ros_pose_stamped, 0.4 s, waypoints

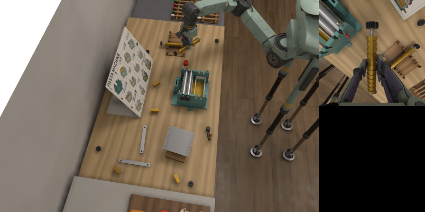R 743 -1 165, 1 0 -100, 74 -68 1, 24. Base. Camera 668 1179 1387, 11 -52 -85, -98 -18 -2
pose: {position: {x: 0.7427, y: -0.0008, z: 0.1649}, orientation: {x: 0.915, y: 0.403, z: 0.003, w: 0.002}}
gripper: {position: 0.0236}
base: {forward: 0.0000, left: 0.0000, turn_left: 0.000}

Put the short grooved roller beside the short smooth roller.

pose: {position: {x: 0.6873, y: 0.1354, z: 0.1803}, orientation: {x: 0.801, y: 0.599, z: 0.001, w: 0.002}}
gripper: {position: 0.0002}
